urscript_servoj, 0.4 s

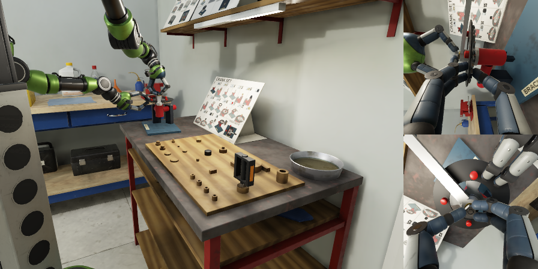R joints -19 44 45 -38 -105 -69, 670 -92 1030, 0 -3 -100, 12 99 -3, 10, tips 0 -16 128, 12 10 130, -12 11 130. L joints -20 3 81 18 -41 -25, 624 -43 1005, 80 -59 -9, -7 5 -100, 4, tips 0 9 145, 12 -11 146, -12 -11 146. Torso joints 802. Base. Camera -504 -705 1223, 91 29 -30, 31 -95 1
servoj([-0.3313, 0.7627, 0.7845, -0.6713, -1.8366, -1.2029]) # right
rq_move(235) # right
set_thumb([0.000, -0.016, 0.128]) # right
set_index([0.012, 0.010, 0.130]) # right
set_middle([-0.012, 0.011, 0.130]) # right
servoj([-0.3540, 0.0459, 1.4129, 0.3061, -0.7138, -0.4404]) # left
rq_move(248) # left
set_thumb([0.000, 0.009, 0.145]) # left
set_index([0.012, -0.011, 0.146]) # left
set_middle([-0.012, -0.011, 0.146]) # left
set_torso([0.802])
set_base([0.000, 0.000, 0.0000])

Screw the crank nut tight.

servoj([-0.3420, 0.6454, 1.0014, -0.7287, -1.6793, -1.5525]) # right
rq_move(229) # right
set_thumb([0.000, -0.017, 0.128]) # right
set_index([0.012, 0.012, 0.130]) # right
set_middle([-0.012, 0.012, 0.130]) # right
servoj([-0.3543, 0.0439, 1.4164, 0.3053, -0.7147, -0.4396]) # left
rq_move(255) # left
set_thumb([0.000, -0.001, 0.140]) # left
set_index([0.012, -0.003, 0.143]) # left
set_middle([-0.012, -0.003, 0.142]) # left
set_base([0.000, 0.000, -0.0001])
